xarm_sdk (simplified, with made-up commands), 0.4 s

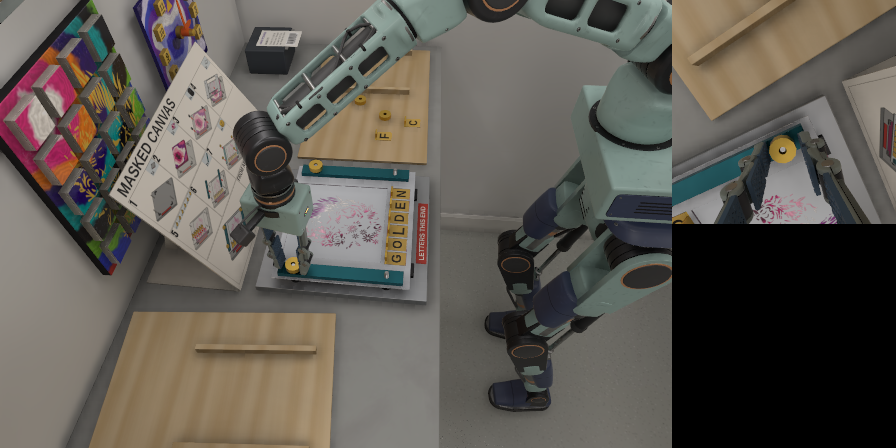R 617 261 77, -1 0 -100, 98 -19 -1, 36. Base. Camera 429 731 799, 13 -61 -78, -99 -13 -6
arm.set_servo_cartesian([616.6, 260.9, 77.4, -179.6, 0.1, 79.0])
arm.set_gripper_position(223)
base.move(0.0, 0.0, 0.0)

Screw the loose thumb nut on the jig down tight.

arm.set_servo_cartesian([616.4, 261.0, 76.9, -179.7, -0.1, 129.8])
base.move(0.0, 0.1, 0.0)
